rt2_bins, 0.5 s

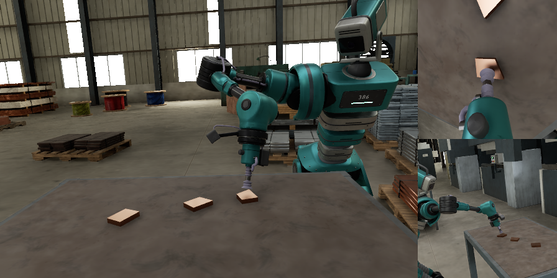R 463 -424 874, 28 -17 -94, -89 -42 -19, 0. Camera 1122 -508 1127, -98 1 -20, 2 100 -5

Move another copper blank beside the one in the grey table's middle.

0 135 124 111 128 128 128 255
